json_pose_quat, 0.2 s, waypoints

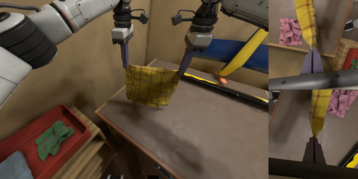R 502 -217 1068, 0 0 -100, 97 -25 0, 2. L 569 44 1067, -1 1 -100, -97 25 1, 3. Base. Head 0 45. Camera 152 0 1306, 71 0 -71, 0 -100 0
{"right": {"position": [0.502, -0.217, 1.068], "rotation": [0.000, 0.790, 0.613, -0.001], "gripper": 0.002}, "left": {"position": [0.569, 0.044, 1.067], "rotation": [0.001, 0.611, -0.792, -0.004], "gripper": 0.003}, "base": [0.000, 0.000, 0.000], "head": [0.002, 0.786]}

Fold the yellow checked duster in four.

{"right": {"position": [0.500, -0.224, 1.059], "rotation": [0.002, 0.790, 0.613, 0.000], "gripper": 0.003}, "left": {"position": [0.569, 0.043, 1.058], "rotation": [-0.002, 0.611, -0.791, -0.002], "gripper": 0.004}, "head": [0.005, 0.785]}
